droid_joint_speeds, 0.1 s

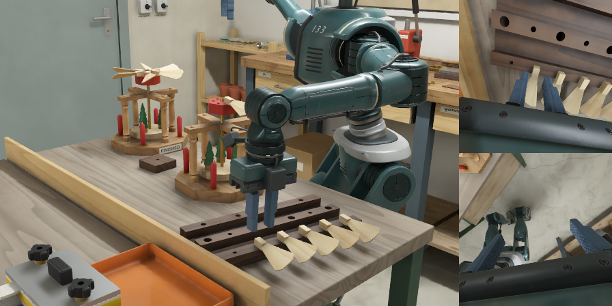R joints 160 66 -119 110 -52 115 -134, 304 -325 360, 0 0 -100, 0 -100 0, 110. L joints 90 83 -94 68 -87 85 -83, 401 623 74, 3 -2 -100, -93 -36 -2, 25. Torso joints 365. Base. Camera 607 1489 500, -16 -93 -32, -99 17 1

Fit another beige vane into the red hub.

[0.00, -0.01, 0.00, -0.01, 0.00, 0.00, 0.00, 0.00, -0.26, -0.04, -0.10, -0.06, 0.11, -0.34, -0.04, 0.77, -0.002, 0.000, 0.000, 0.00]
